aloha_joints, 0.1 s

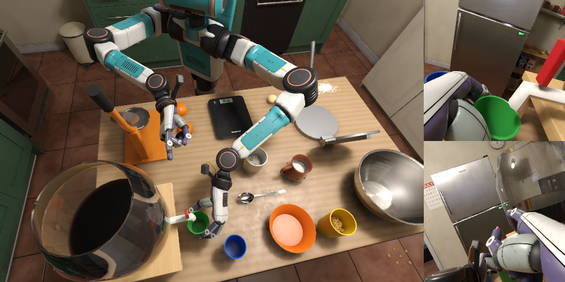R joints 105 5 -91 93 -154 34 -41, 525 315 1148, -2 92 -40, 96 13 25, 0, tips 33 78 95, 26 140 92, 5 29 74, -9 26 71, -20 29 68. L joints -46 117 34 95 32 -33 156, 686 438 1005, 74 -37 -57, -45 -89 0, 53, tips 16 -11 123, 21 -79 123, 4 -79 123, -12 -77 119, -28 -76 108. Torso joints 331. Camera 768 524 1694, -44 -26 -86, -55 83 3
[-0.806, 2.038, 0.594, 1.654, 0.558, -0.584, 2.730, 0.57, 0.016, -0.011, 0.123, 0.021, -0.079, 0.123, 0.004, -0.079, 0.123, -0.012, -0.077, 0.119, -0.028, -0.076, 0.108, 1.836, 0.089, -1.581, 1.629, -2.686, 0.597, -0.709, 0.00, 0.033, 0.078, 0.095, 0.026, 0.140, 0.092, 0.005, 0.029, 0.074, -0.009, 0.026, 0.071, -0.020, 0.029, 0.068, 0.331]

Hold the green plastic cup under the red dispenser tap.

[-0.775, 2.017, 0.546, 1.599, 0.599, -0.365, 2.605, 0.41, 0.016, -0.023, 0.121, 0.021, -0.073, 0.123, 0.004, -0.075, 0.122, -0.012, -0.075, 0.120, -0.028, -0.076, 0.108, 1.836, 0.090, -1.581, 1.631, -2.686, 0.599, -0.708, 0.00, 0.033, 0.079, 0.095, 0.026, 0.140, 0.093, 0.005, 0.029, 0.074, -0.009, 0.027, 0.071, -0.018, 0.030, 0.069, 0.331]
